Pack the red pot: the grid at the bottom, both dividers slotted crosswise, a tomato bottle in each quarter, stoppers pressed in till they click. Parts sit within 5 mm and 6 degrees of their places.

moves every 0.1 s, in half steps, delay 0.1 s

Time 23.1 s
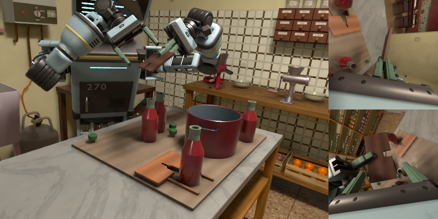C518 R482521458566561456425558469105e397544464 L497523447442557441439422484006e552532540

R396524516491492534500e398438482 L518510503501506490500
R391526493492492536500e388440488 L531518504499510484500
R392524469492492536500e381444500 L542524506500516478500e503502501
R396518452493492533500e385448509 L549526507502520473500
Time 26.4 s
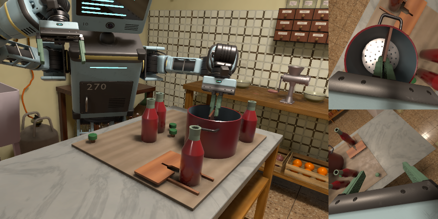C518 R426530437528581449413500452105e343524465 L545572453488594468406500535006e556539545

L500542500
L500528500
L500518500
hold
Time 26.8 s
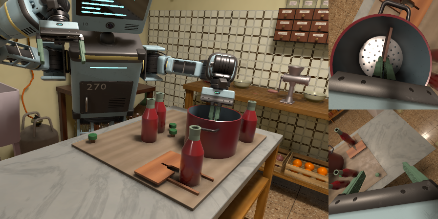C518 R426530437528581449413500452105e343524465 L545581453488594468406500535006e557544547

hold
L500502500
L500502500500500500500
L500502500500500500520
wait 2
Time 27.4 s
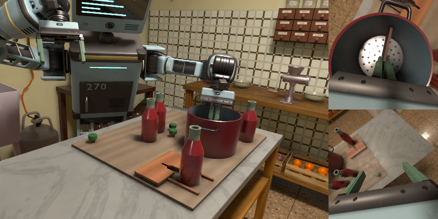C518 R426530437528581449413500452105e343524465 L545581454488594469406500535014e557544547

hold
L500496500
L500488500
L500476500
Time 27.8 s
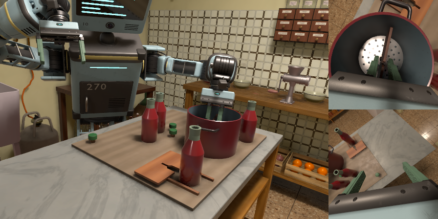C518 R426530437528581449412500452105e343524465 L545581454488594469406500535026e557544547

L500456500
L496438500
L477428498497494499500
L455426496494488502500
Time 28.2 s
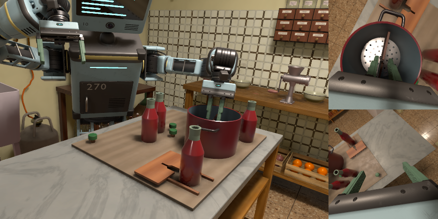C518 R426530437528581449412500452105e343524465 L545572453488594468406500535026e556540545

L431438492489480502500e494472494
L414452491487476501500e493474493
L405460492485474502500
R500500500 L405462492485472502500
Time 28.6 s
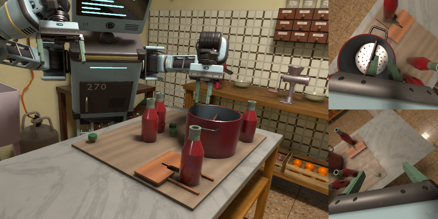C518 R426530437528581449412500452105e343524465 L531558452492591460403501522026e554534544

L406460491485472502500
L406460491485474502500
L415464493488476503500
L427470494489480502500
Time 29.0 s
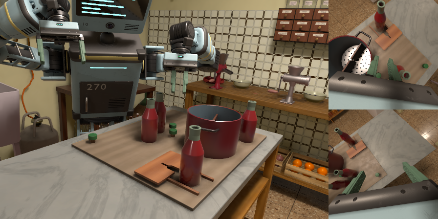C518 R426530437528581449412500452105e343524465 L511550450500586449400502502026e550530539

L450478496491486501500
L470488498494492502500
L487494499
hold
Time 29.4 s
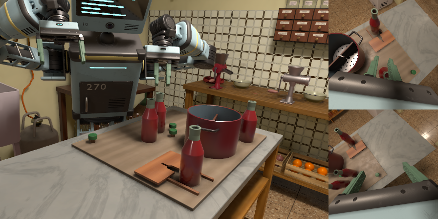C518 R426530437528581449412500452105e343524465 L499545449506582444400500490026e545526534

hold
hold
B500499502
B501496510
B502491521
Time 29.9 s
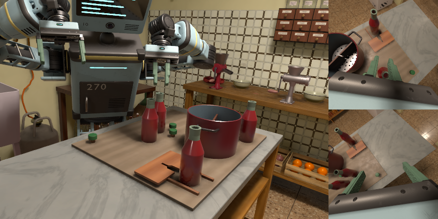C518 R426530437528581449413500451105e343524465 L499545449506582444400500490026e544526533

B503485532
B504481542
B504477551
B505474559
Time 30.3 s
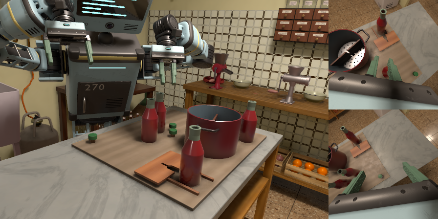C518 R434530435533581452417500444105e349524455 L506545453511582444402500481026e544526542

L500500500500498500500 B507471566
B508469571
B508467575
B508466578
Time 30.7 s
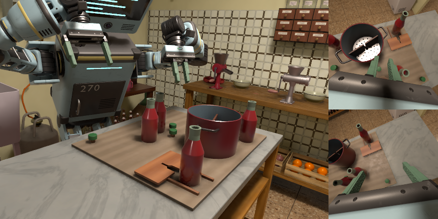C518 R452530433542581459430500429105e365524436 L519544465522582447408500462026e539526559

B508465579
B508465579
B508467575
B507469571
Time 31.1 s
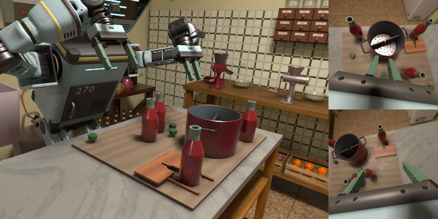C518 R474530436550581470449500414105e389524418 L532544482534582454419500441026e529526579

B507471567
B506473561
B505477553
B504481543
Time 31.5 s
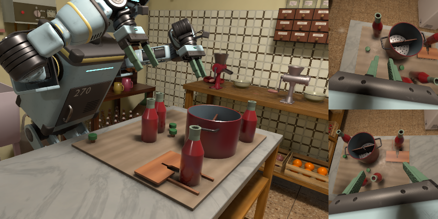C518 R492530442555581481467500406105e413524408 L539545500542582462433500426026e516526593

B503485534
B502490523
B501495512
hold
